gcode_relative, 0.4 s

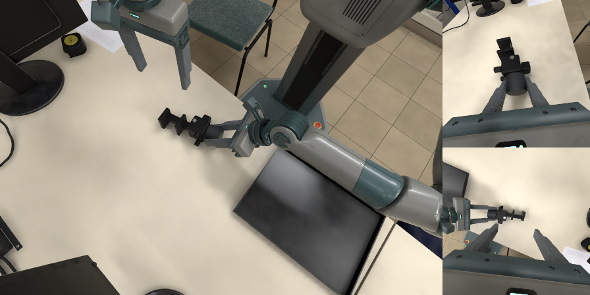R 594 -178 253, 1 -1 -100, 32 -95 1, 100. L 553 -62 29, 25 -66 -71, -96 -25 -10, 51. Camera 751 116 633, -28 -20 -94, -67 74 4

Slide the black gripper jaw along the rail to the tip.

T1 G91 G1 X-7.2 Y17.9 Z-2.2 A-1.4 B-1.3 C2.5 S99.7
T2 G91 G1 X0.2 Y2.6 Z16.0 A0.0 B0.5 C-0.3 S41.4
